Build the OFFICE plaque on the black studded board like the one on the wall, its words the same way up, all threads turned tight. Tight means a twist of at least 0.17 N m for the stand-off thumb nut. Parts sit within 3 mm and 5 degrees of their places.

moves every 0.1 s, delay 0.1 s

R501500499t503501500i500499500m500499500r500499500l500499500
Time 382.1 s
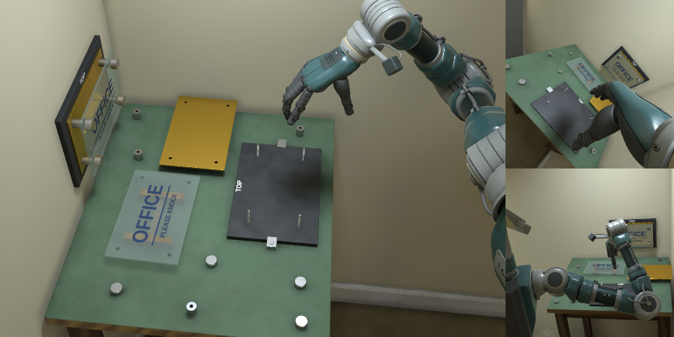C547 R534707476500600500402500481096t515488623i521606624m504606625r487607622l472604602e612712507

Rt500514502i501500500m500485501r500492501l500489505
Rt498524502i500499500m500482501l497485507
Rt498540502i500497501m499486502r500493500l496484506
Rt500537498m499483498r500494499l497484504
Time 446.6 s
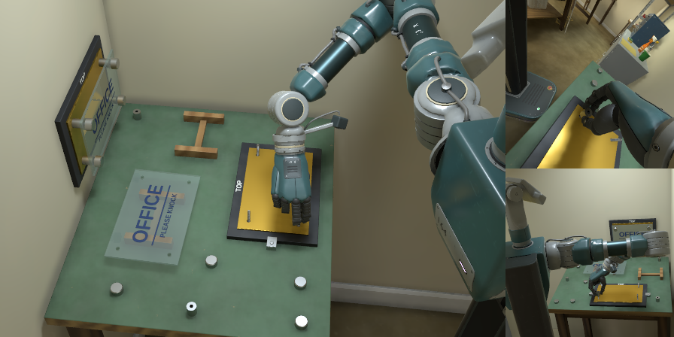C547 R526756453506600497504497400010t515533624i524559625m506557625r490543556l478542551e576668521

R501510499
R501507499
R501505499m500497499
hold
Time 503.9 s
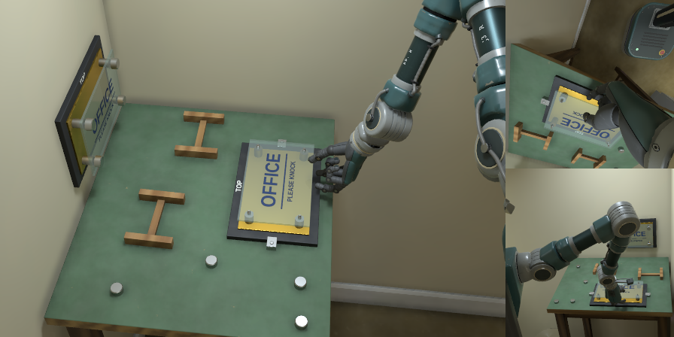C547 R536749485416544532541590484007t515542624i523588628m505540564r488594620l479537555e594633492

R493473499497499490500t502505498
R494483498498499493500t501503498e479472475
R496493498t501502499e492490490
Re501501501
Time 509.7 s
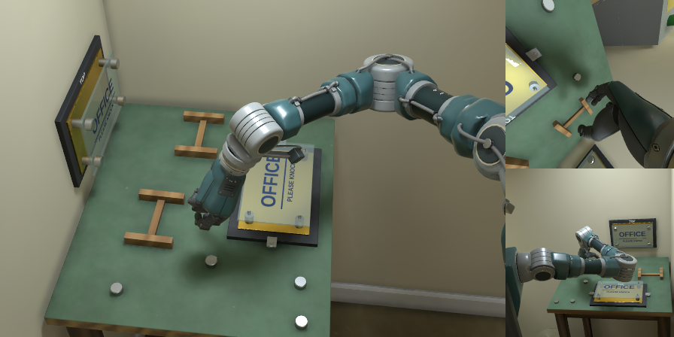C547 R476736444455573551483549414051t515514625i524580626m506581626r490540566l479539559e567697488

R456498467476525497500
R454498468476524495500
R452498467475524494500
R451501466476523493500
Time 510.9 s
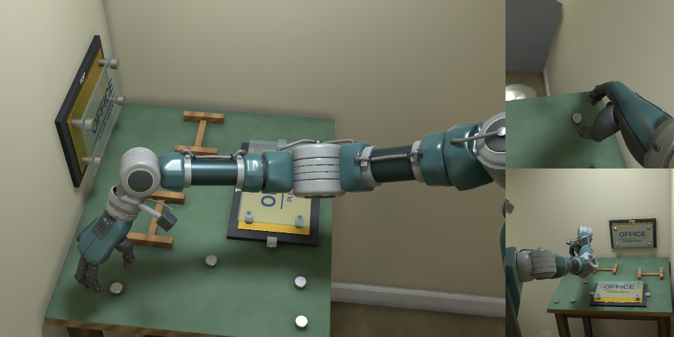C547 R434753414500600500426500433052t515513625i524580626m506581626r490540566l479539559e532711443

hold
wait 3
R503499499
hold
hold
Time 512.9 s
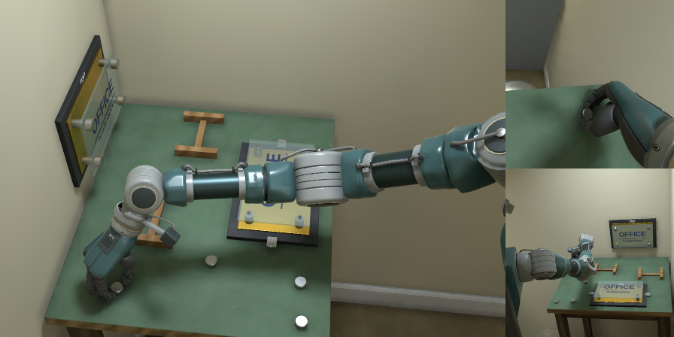C547 R435765415501600500425500434022t515527625i524563626m506565626r490540566l479539559e533714441

Rm500494499
Rt500506499i499495499m500499499
R503497500t501512497i499493498m500498498r500500498l500500499
R509488504500496500500t501514497i499493498r500500497l501500497
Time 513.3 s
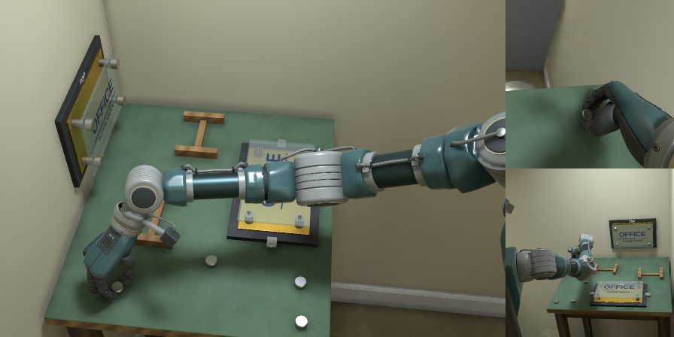C547 R435765415501600500425500434020t515526625i524561626m506561626r490540566l479539559e533714441

R518479510500490500500t501512497m500496499
R532477520500475500500t501512497i499493498m500495499r500500497l501501497
R544483527500461500500t502513496i498492497m500494498r500500497
R545487529500452500500t502514496i498491497l500500498
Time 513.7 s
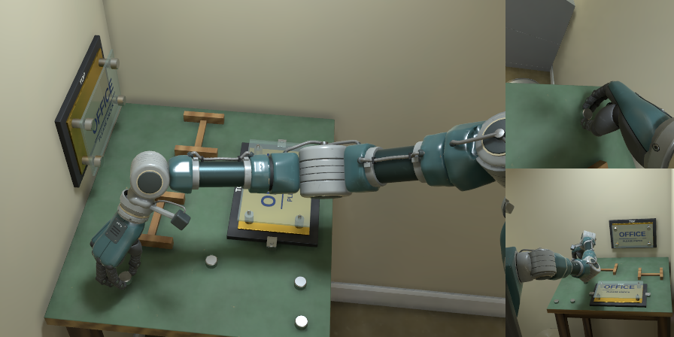C547 R442759419501600501437501423018t514529625i524560626m506562626r490540563l479540556e536715447

R542489526500449500500t502515496m500494497r500500497l500500498
R539489523500448499500l500500498
R537490522500448499500r500501497l500501498
R536490522499448499500
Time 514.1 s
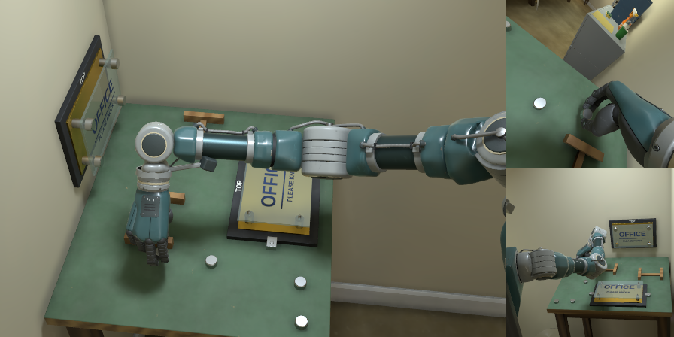C547 R459754430500600502500502400017t514529625i524560626m506562625r490540560l479540554e536709454

R536490521499449499500e492480504
R532491519500454499500r500501498l500501498e496479510
R528492517500460500500e499476517
R527492517500463500500e501472522
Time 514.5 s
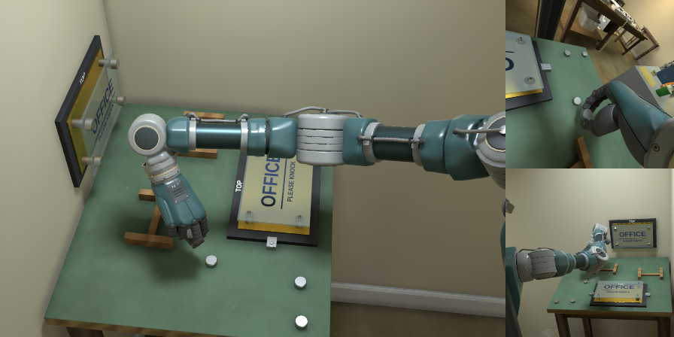C547 R472751439499600501564501423018t514529625i524560626m506562625r490541557l478541552e534702457

R530492519501460499500t503515496r499501499e505467525
R535491522501456499500e509465528
R540490525500454499500e517468532
R544490527499456499500e523472534
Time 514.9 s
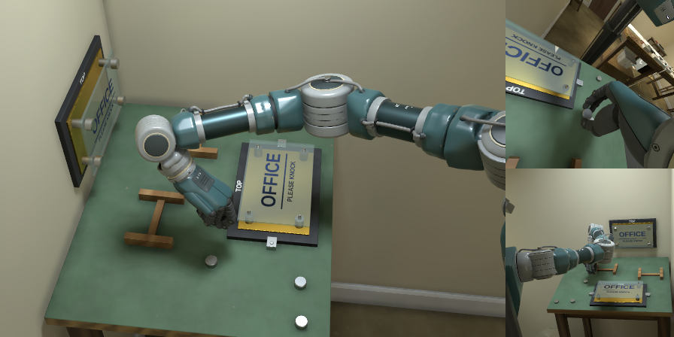C547 R484748446499600501595501470018t515528625i524560626m506562625r490542556l478542551e537690468

R538494523500466499500e521478527
R527499516500479499500e514483517
R513502507500490499500
R504501502
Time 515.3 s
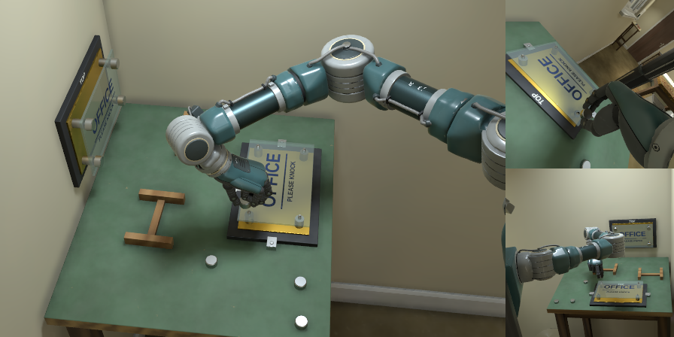C547 R499746456500600500598500518018t515528625i524560626m506561625r489542556l478542551e546680479

hold
hold
R503505499504500502500
R503512498507500503500
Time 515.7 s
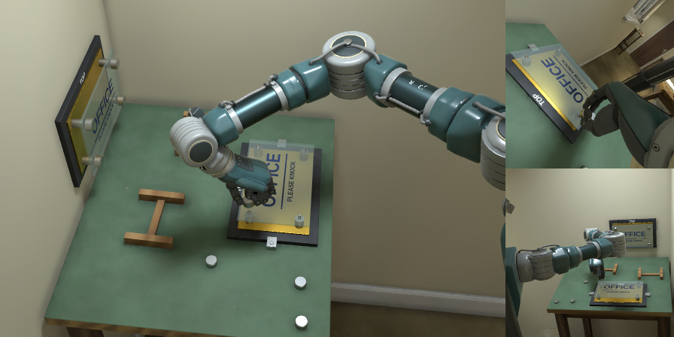C547 R499747456501600500598499521018t515528625i524560626m506561625r489542556l478542551e546680480

R503514498506500502500
R501510499
R501506500
R502504500
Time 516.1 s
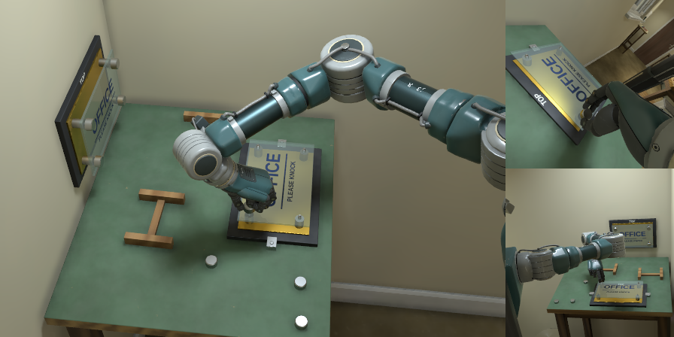C547 R500751456498600507598500521018t515528625i524560626m506561625r489542556l478542551e546681479

R502504499
R501503499500504500500
R501502499500523500500
R501500499500544500500t501516496m500496499r500501500
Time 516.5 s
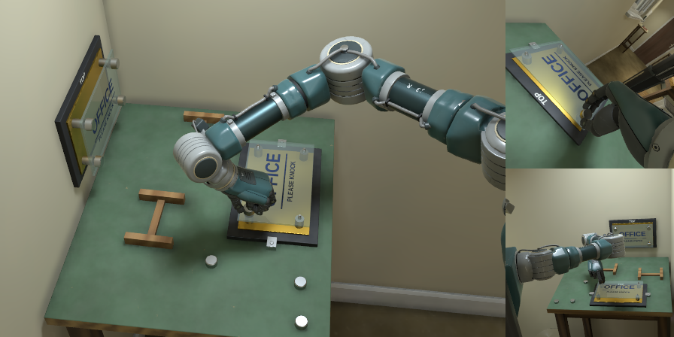C547 R500753456498600507598500519018t515528625i524560626m506561625r489542556l478542551e545682479

R501499499500555500500
R501499499500558500500e514498512
R501499499499558500500
R501499499499559501500
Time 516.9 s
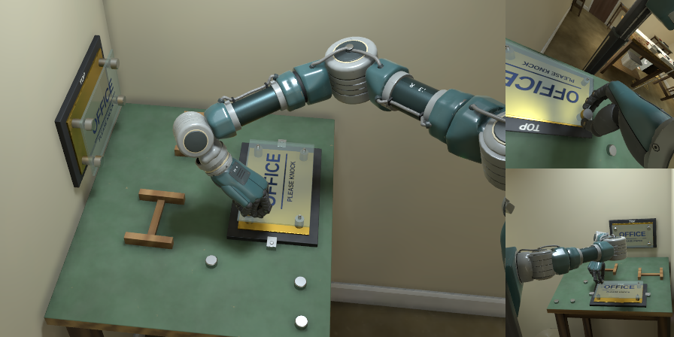C547 R500754456504600507588500452018t514528625i524560626m506562625r490543556l478542551e549683482

R501499499500559501500
R500499499500558500500t504515496
R500499499500558500500
R500499499500559501500
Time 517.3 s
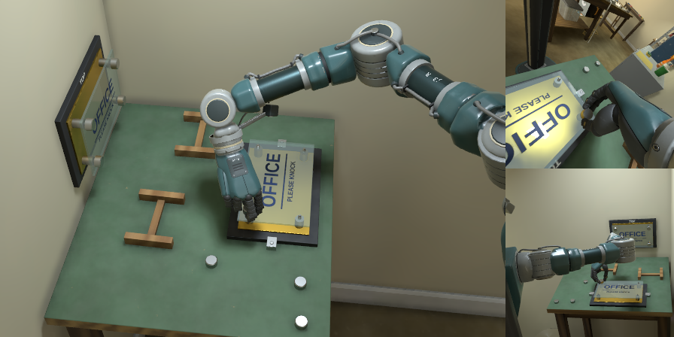C547 R500754456508600503525501403017t514529625i524560626m506562626r490543556l478542551e562680490

R501499500500559501500
R501499500500557501500
R501499500500547501500
R502499500500536501500
